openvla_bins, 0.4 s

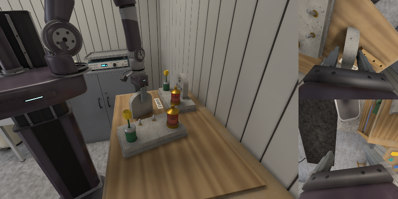R -361 61 174, 7 87 48, 87 -29 41, 94. L -46 -13 741, 6 88 47, -57 -36 74, 56. Base. Camera 460, -7 -87 -48

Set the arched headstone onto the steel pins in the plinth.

128 128 128 128 128 128 255 128 130 129 128 129 129 151 128 128 128
